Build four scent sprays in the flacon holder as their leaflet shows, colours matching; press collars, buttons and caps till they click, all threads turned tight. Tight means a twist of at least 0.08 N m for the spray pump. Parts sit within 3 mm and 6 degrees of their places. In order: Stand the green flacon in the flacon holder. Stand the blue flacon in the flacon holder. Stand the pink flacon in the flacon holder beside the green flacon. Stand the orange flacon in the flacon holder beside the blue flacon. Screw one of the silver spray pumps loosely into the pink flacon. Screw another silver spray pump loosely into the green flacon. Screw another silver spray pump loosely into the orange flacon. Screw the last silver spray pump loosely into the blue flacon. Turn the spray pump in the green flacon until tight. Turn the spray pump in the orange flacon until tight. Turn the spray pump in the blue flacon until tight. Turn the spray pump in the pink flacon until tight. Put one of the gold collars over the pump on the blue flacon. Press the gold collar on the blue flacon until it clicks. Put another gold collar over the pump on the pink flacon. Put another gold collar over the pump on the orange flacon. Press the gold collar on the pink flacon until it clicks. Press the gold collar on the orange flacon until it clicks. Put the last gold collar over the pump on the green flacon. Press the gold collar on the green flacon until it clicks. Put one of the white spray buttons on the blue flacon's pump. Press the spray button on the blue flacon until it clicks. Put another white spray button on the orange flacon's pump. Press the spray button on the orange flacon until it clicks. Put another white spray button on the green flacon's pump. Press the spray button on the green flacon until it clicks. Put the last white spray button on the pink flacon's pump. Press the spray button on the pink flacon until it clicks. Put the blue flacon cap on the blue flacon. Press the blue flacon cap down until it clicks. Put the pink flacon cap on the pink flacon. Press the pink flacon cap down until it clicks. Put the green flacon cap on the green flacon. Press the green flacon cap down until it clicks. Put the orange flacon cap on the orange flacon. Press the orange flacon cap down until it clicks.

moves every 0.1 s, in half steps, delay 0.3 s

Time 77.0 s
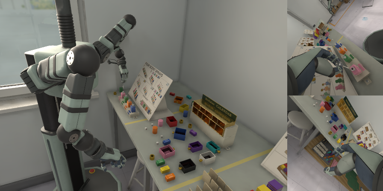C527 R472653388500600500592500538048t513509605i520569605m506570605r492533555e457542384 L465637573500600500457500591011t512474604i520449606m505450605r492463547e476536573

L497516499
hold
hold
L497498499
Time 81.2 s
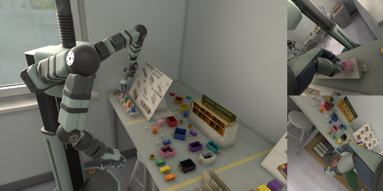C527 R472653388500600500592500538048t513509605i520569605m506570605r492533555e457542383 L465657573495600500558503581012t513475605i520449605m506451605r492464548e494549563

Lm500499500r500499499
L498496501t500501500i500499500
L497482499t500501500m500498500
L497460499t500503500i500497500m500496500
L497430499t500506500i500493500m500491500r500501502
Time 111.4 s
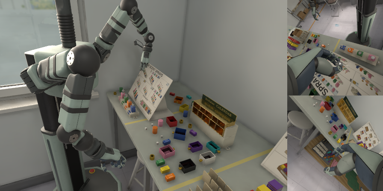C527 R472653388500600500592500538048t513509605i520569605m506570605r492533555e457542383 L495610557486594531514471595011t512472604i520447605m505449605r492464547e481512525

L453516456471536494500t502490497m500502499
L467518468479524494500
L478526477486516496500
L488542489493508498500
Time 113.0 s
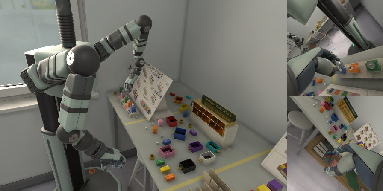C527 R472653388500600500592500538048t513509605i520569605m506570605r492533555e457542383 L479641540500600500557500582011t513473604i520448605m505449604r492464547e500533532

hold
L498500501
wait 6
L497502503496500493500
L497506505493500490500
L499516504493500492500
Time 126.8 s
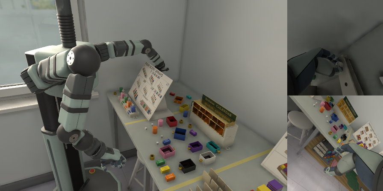C527 R472653388500600500592500538048t513509605i520569605m506570605r492533555e457542383 L521660626500600500564500423016t513476605i520448606m505446605r492466555e502571557

L497426499t501493499i499506499m500502500r500500498
L497430499t501491498i499507498m500503499r500500498
L499444496500502500500t502491497m500503499r500500498
L512464484494510502500t502490497i499508498m500504499r500500498
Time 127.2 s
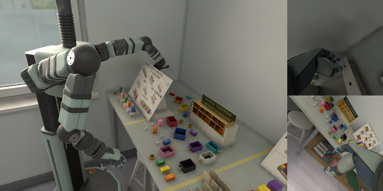C527 R472653388500600500592500538048t513509605i520569605m506570605r492533555e457542383 L522653626500600500564500423013t512474604i520448605m505448604r492466553e502564556

L527478466487522504500r500500498
L542482447480536504500r500500498
L552478431476548505500
L557470421475556506500
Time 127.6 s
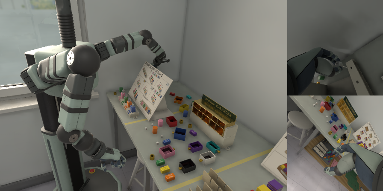C527 R472653388500600500592500538048t513509605i520569605m506570605r492533555e457542383 L524641624499600497560498420012t512473604i520449606m505449604r492466550e502554553

L555464416475558506500r500499499
L550458413475560506500
L546454412476562505500
L540450412478564505500
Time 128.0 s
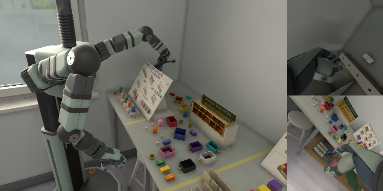C527 R472653388500600500592500538048t513509605i520569605m506570605r492533555e457542383 L535636609491598482529485405012t512473604i520449606m505449604r492466548e503546545

L535446412478566505500r500499499
L528442409481568506500
L523438411485570505500
L513436414486570502500
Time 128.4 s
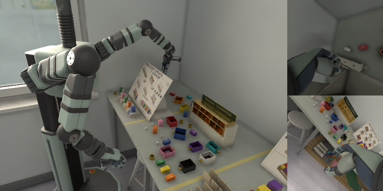C527 R472653388500600500592500538048t513509605i520569605m506570605r492533555e457542383 L545627590476593473485469406012t512473604i520449606m505449604r492465548e500536537

L509434415488570502500
L502434420490568501500e476462455
L497432421490570501500
L489432426492570502500
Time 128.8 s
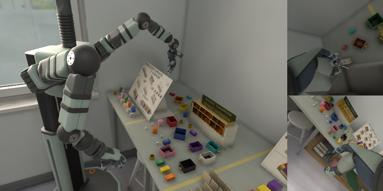C527 R472653388500600500592500538048t513509605i520569605m506570605r492533555e457542383 L549614572461590479443459429012t512473604i520449606m505449604r492464547e495526529

L484436429496570501500t503490497i498508497m500504498
L480440435496570499500
L473444439496570499500
L466452446498570501500
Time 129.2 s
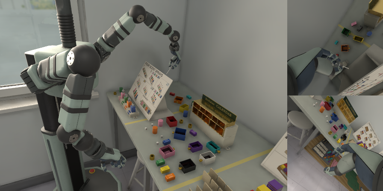C527 R472653388500600500592500538048t513509605i520569605m506570605r492533555e457542383 L548600556453588497417455468012t512473604i520449606m505449604r492464547e488518519

L464460451498570501500
L461470456498572501500
L459482462497570499500
L454496468496570499500
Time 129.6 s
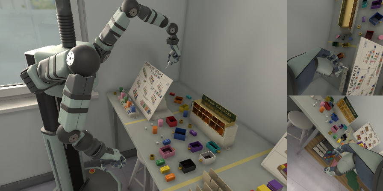C527 R472653388500600500592500538048t513509605i520569605m506570605r492533555e457542383 L543589544458589519412455514012t513474604i520449606m506449604r492464547e479511513

L454510474494570502500
L450532482490570503500
L448552489487570504500
L446572496485562505500
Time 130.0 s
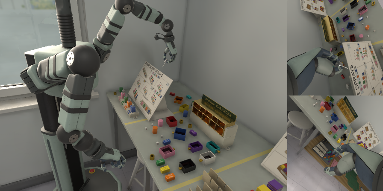C527 R472653388500600500592500538048t513509605i520569605m506570605r492533555e457542383 L535587537473589535430456557012t513474604i520449606m506449604r492464547e474508509

L444586501483556505500t501490497
L440590502481546506500
L437590501481540508500e552536517
L434586495481538506500
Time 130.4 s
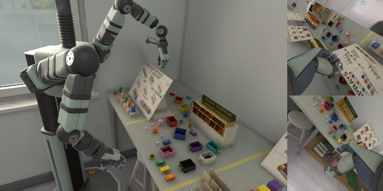C527 R472653388500600500592500538048t513509605i520569605m506570605r492533555e457542383 L525599535488592536467462586012t513474604i520449606m506449604r492464547e478511511

L428582491480538504500
L422574484480538502500
L419568481477536501500
L417562476475536499500
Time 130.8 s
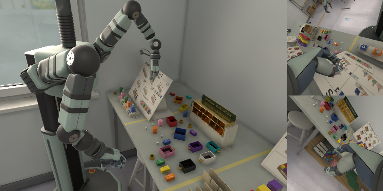C527 R472653388500600500592500538048t513509605i520569605m506570605r492533555e457542383 L512618534493596526496474596012t513474604i520449606m506449604r492464547e488518516

L422552472476532497500
L433538473480528498500
L447526479484522497500
L464526486489512497500
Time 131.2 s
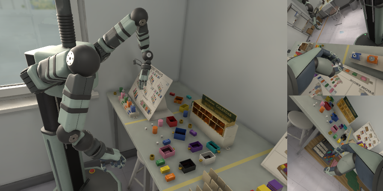C527 R472653388500600500592500538048t513509605i520569605m506570605r492533555e457542383 L496633529497599511521490597012t513474604i520449606m506449604r492464547e496527520

L479528494494506500500
L491518499
hold
hold
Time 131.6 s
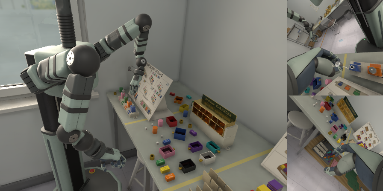C527 R472653388500600500592500538048t513509605i520569605m506570605r492533555e457542383 L486639524500600500533500594012t513474604i520449606m506449604r492464547e501533524

hold
hold
hold
hold
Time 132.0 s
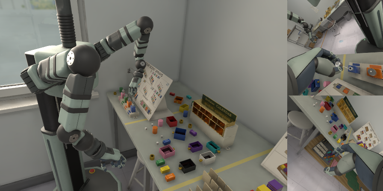C527 R472653388500600500592500538048t513509605i520569605m506570605r492533555e457542383 L486641524500600500534500594012t513474604i520449606m506449604r492464547e501534524

L499500503
hold
Lt500490498
hold
hold
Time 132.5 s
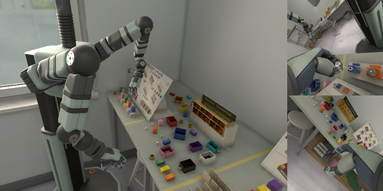C527 R472653388500600500592500538048t513509605i520569605m506570605r492533555e457542383 L486641524500600500534500594012t513474604i520449606m506449604r492464547e501534524

L499506503500500506500
L501512502498500513500
L503520501500500513500t502490497i499506498
L501528502
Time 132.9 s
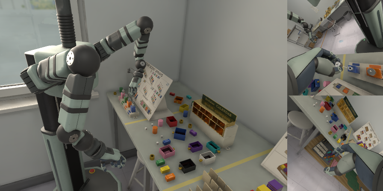C527 R472653388500600500592500538048t513509605i520569605m506570605r492533555e457542383 L486641524498600500534501594012t511474605i520449605m506449604r492464547e502535524

L498536501m499503499
L498542501t502490497
L498542501
L498536501
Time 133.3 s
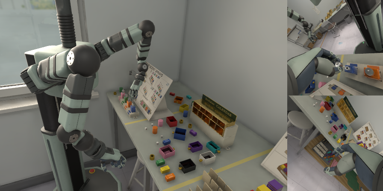C527 R472653388500600500592500538048t513509605i520569605m506570605r492533555e457542383 L486647525492600500534503594012t512474604i520449605m505449604r492464547e505541526

L498520501
hold
hold
hold
